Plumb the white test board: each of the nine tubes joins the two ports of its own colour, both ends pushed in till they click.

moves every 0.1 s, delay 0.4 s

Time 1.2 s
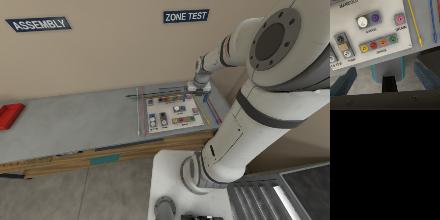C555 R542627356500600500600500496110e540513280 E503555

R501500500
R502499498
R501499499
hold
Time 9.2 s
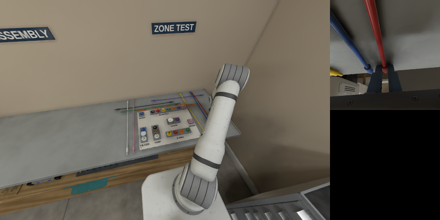C546 R595667358516570431598500522010e561554344 E487546

R497473501505497501500
R489463501512494503500
R482462502517490505500
R477466502521487507500
R474472502523486509500
R472478501523486511500
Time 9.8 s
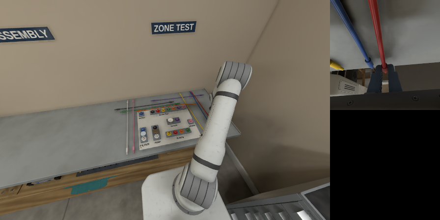C546 R595661358516573434597500524010e559549340 E487546

R469482501523485512500
R467485502522485514500
R465485501521485515500
R463486501519484515500
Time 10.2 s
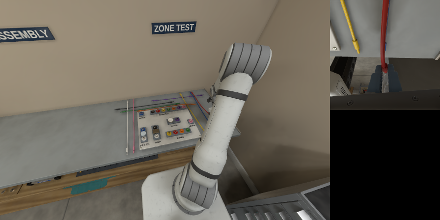C546 R586647359518590461591500541010e549529320 E487546

R460488500518483516500
R457489500517483518500
R456490499516482519500
R454492498514481519500
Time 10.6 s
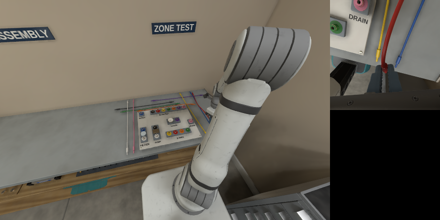C546 R571640359504600495580500560010e541519299 E487546

R452494498513480519500
R452496497510478519500
R453498495508477518500
R455503493505475517500
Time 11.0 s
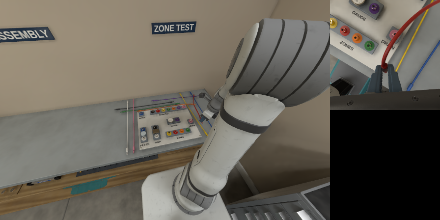C546 R554636359478596518563500578010e536516287 E487546

R458509491503474515500
R465519491502476512500
R472528491501479509500
R483529494500487505500
